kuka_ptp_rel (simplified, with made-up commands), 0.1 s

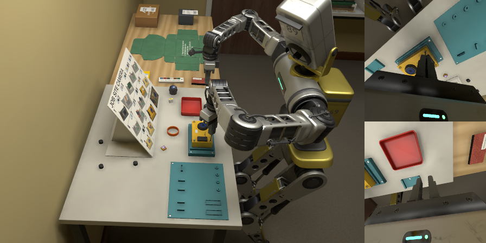R joints 103 69 -100 123 -84 89 -126, 360 -271 123, 0 0 -100, 0 -100 0, 16. L joints 107 29 -105 118 101 -77 -142, 351 69 114, 0 -1 -100, 73 68 0, 2. Torso joints 376. Base. Camera 476 947 942, 0 -75 -67, -100 -3 4

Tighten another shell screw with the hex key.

R: PTP_REL {A1 0.05, A2 0.02, A3 0.03, A4 0.03, A5 0.05, A6 0.05, A7 0.01}
L: PTP_REL {A1 0.41, A2 0.00, A3 0.06, A4 0.02, A5 0.41, A6 -0.09, A7 2.92}
L: GRIP(0.0)
